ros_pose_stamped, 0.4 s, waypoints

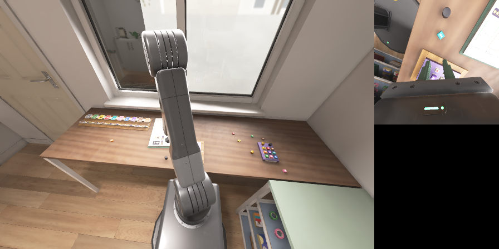R 362 75 66, 0 0 -100, 84 54 0, 30. Base. Camera -87 9 739, 71 7 -70, 10 -100 0
pose: {position: {x: 0.3619, y: 0.0755, z: 0.0659}, orientation: {x: -0.482, y: -0.876, z: 0.002, w: 0.001}}
gripper: {position: 0.0300}
base: {forward: 0.0000, left: 0.0000, turn_left: 0.000}

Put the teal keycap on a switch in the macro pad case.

pose: {position: {x: 0.3422, y: 0.1337, z: 0.0580}, orientation: {x: -0.258, y: -0.966, z: 0.003, w: 0.000}}
base: {forward: 0.0000, left: -0.0001, turn_left: 0.000}
